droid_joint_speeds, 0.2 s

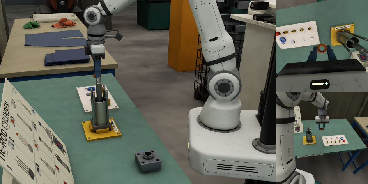R joints 6 16 106 1 58 -29, 538 -49 181, 1 1 -100, -38 92 1, 31. Torso joints 474. Base. Camera 229 1040 573, 12 -91 -39, -99 -14 1

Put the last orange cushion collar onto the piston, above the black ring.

[-0.37, -0.30, 0.05, -0.02, 0.22, 0.34, 0.79, 0.000, 0.000, 0.000, 0.00]
